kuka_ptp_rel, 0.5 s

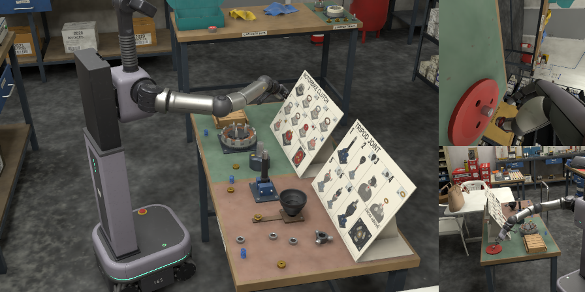R joints 79 35 102 62 -114 -37 -42, 737 -175 64, 60 -37 -71, 52 85 0, 16, tips 12 19 105, 13 60 106, 5 37 62, -8 34 56. Torso joints 666. Base. Camera -546 -1923 1123, 40 76 -52, 88 -48 -2

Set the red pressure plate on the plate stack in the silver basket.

PTP_REL {A1 -0.01, A2 -0.10, A3 -0.06, A4 -0.35, A5 0.29, A6 0.15, A7 -0.33}
GRIP(16.5)
